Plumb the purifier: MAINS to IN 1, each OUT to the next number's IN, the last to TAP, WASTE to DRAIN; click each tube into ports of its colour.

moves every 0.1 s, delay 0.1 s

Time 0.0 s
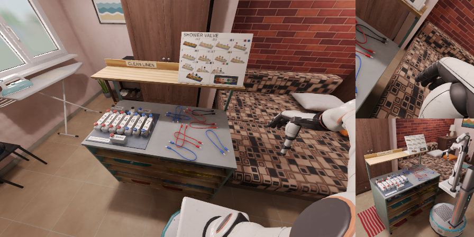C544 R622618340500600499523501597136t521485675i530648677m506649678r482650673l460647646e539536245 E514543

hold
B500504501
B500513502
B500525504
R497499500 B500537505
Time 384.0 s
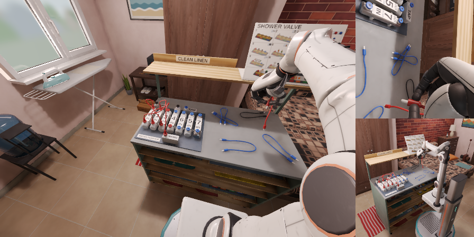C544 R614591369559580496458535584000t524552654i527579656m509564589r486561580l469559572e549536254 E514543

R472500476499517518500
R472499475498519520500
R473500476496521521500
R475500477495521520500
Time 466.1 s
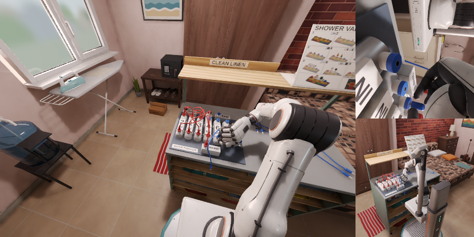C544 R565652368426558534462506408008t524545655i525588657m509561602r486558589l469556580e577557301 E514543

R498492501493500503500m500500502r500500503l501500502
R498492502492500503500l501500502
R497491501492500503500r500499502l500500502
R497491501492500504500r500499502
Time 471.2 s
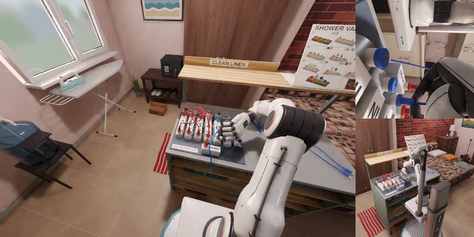C544 R564648369422558524462488408000t522556654i526577656m509564589r486561579l469559572e579562306 E514543

R500499499
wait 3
Rt507530481i506472481
Rt506524485i505477485m500499502r500499501l501499502
Rt503507495i501494494m500500503r500496504
Rt502489499i499511500m500496510r500497511l501498506
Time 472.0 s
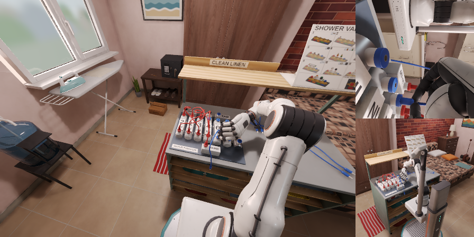C544 R564648369422558524462488408000t523555654i526577656m509564589r486561580l469559572e579562306 E514543

Rt502485501i498516501m500499509r500498512l501497510
Rt501484502i497517502
Rt500492501i499508501m500500503r500500503l500499506
Rt500498500i500501500m499500506r500500502
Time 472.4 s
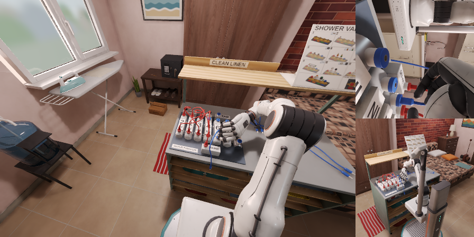C544 R564648369422558524462488408014t524542655i524592656m509562599r486557592l470556582e578562306 E514543

Rr500500501
R503497498t500501500
R508494497
R514489495
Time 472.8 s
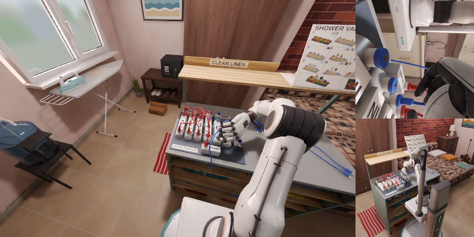C544 R564647369422558524462488408017t524540655i524594656m508562605r486557594l469556585e579562306 E514543

R517487494
R519485493
R514489494
R506495496500500499500
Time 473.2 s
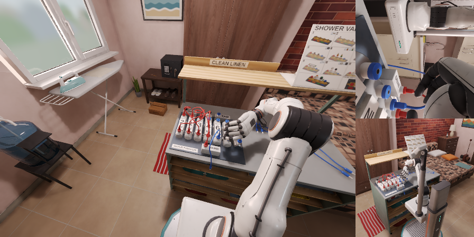C544 R571642367422558525462488408016t524540655i524594656m508562605r486557594l469556585e581562304 E514543

hold
R499500499500500500500
hold
hold
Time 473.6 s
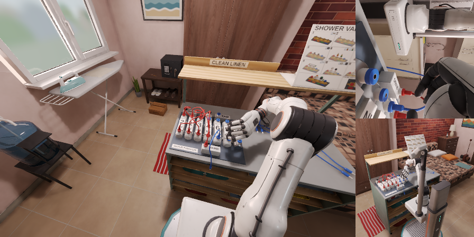C544 R573641366423558525462488408016t524540655i524594656m508562605r486557594l469556585e581561303 E514543

B500497500
B500489500
R500499499 B500478500
B500467501
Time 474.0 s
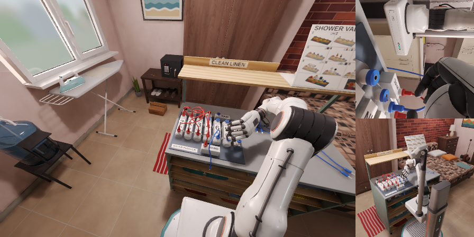C544 R573641366423559525462488408016t524540655i524594656m508562605r486557594l469556585e582561303 E514543

B500458501
B501450501
R501499499 B501444500
B500438501
